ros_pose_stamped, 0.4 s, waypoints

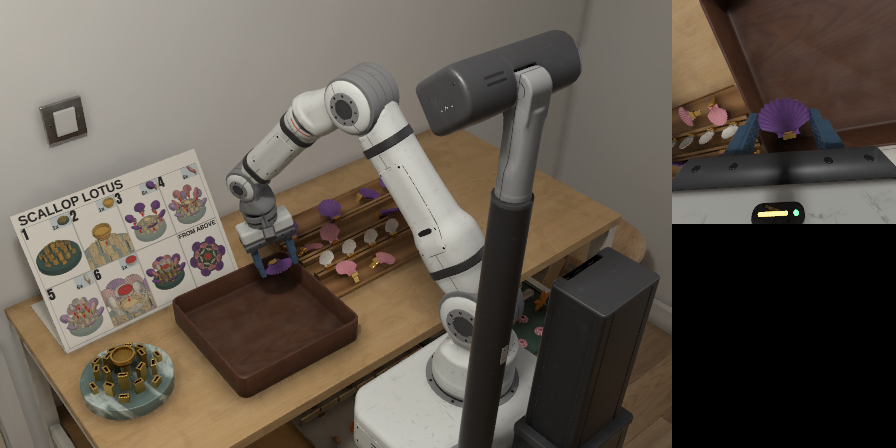R 542 77 117, -12 -18 -98, 28 94 -21, 61. Base. Camera -575 844 1205, 62 -52 -59, -64 -77 0
pose: {position: {x: 0.5422, y: 0.0766, z: 0.1165}, orientation: {x: -0.147, y: -0.983, z: 0.098, w: 0.045}}
gripper: {position: 0.0614}
base: {forward: 0.0000, left: 0.0000, turn_left: 0.000}

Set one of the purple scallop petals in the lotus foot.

pose: {position: {x: 0.5074, y: 0.2233, z: 0.1145}, orientation: {x: 0.025, y: -0.990, z: 0.083, w: 0.115}}
gripper: {position: 0.0521}
base: {forward: -0.0002, left: 0.0000, turn_left: 0.000}
